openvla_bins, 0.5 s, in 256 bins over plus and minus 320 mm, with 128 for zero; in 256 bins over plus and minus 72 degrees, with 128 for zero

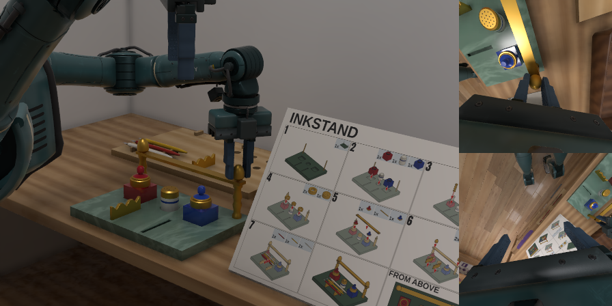R -66 -125 1034, -3 95 32, -17 -32 93, 110. L 16 35 1460, -3 95 31, 94 -8 34, 24. Base. Camera 613, 3 -95 -32

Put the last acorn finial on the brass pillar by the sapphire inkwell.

128 128 128 128 128 128 255 128 128 128 126 161 138 0 128 128 128
